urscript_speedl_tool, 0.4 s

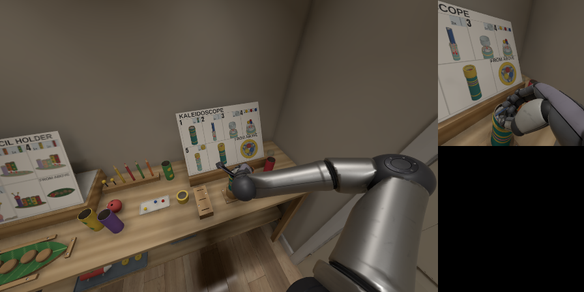R 61 464 394, -40 77 49, 73 -5 68, 13, tips 12 26 104, 20 52 105, 5 52 105, -9 34 54. Base. Head -19 39. Camera 639, 0 64 77, 100 0 0

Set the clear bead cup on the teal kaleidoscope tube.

speedl(in_tool([0.043, 0.003, -0.052, 0.00, 0.00, 0.00]), a=5)
rq_move(214)
set_thumb([0.000, 0.000, 0.000])
set_index([0.000, 0.000, 0.000])
set_middle([0.003, 0.002, 0.000])
set_ring([0.000, 0.000, 0.003])
set_base([0.000, 0.000, 0.000])
set_head([0.00, 0.00])
